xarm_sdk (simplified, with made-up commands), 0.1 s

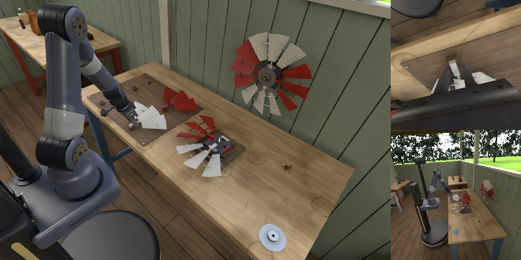R 403 173 36, 29 0 -96, 0 100 0, 31. Base. Camera -10 -612 779, 55 49 -68, 70 -71 4
arm.set_servo_cartesian([403.2, 172.8, 36.2, 179.9, 16.7, -179.8])
arm.set_gripper_position(241)
base.move(0.0, 0.0, 0.0)

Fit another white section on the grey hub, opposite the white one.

arm.set_servo_cartesian([403.0, 172.8, 36.7, 180.2, 17.1, -179.7])
arm.set_gripper_position(1)
